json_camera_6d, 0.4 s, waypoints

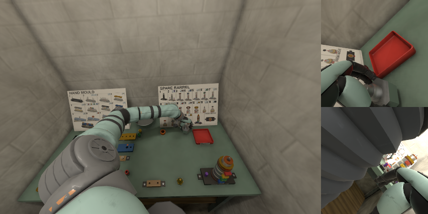R 245 553 291, 2 50 87, -21 -85 49, 81, tips 13 -10 103, 18 89 104, 3 90 105. L 172 146 750, 5 78 63, -98 16 -12, 43, tips 13 -10 104, 20 -66 105, 5 -66 105. Base. Head 45 36. Camera 637, -5 -78 -63
{"right": {"position": [0.245, 0.553, 0.291], "rotation": [-0.977, 0.197, -0.085, -0.213, -0.846, 0.489], "gripper": 0.081, "thumb": [0.013, -0.010, 0.103], "index": [0.018, 0.089, 0.104], "middle": [0.003, 0.090, 0.105]}, "left": {"position": [0.172, 0.146, 0.750], "rotation": [0.198, 0.611, -0.767, -0.979, 0.162, -0.124], "gripper": 0.043, "thumb": [0.013, -0.010, 0.104], "index": [0.020, -0.066, 0.105], "middle": [0.005, -0.066, 0.105]}, "base": [0.000, 0.000, 0.000], "head": [0.784, 0.628]}

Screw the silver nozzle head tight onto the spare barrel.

{"right": {"position": [0.245, 0.553, 0.290], "rotation": [-0.977, 0.197, -0.085, -0.213, -0.847, 0.488], "gripper": 0.081, "thumb": [0.013, -0.010, 0.103], "index": [0.018, 0.089, 0.104], "middle": [0.003, 0.090, 0.105]}, "left": {"position": [0.198, 0.101, 0.609], "rotation": [0.502, 0.524, -0.688, -0.864, 0.348, -0.365], "gripper": 0.028, "thumb": [0.014, -0.032, 0.100], "index": [0.019, -0.055, 0.103], "middle": [0.005, -0.055, 0.103]}, "base": [0.000, 0.000, 0.000], "head": [0.782, 0.628]}
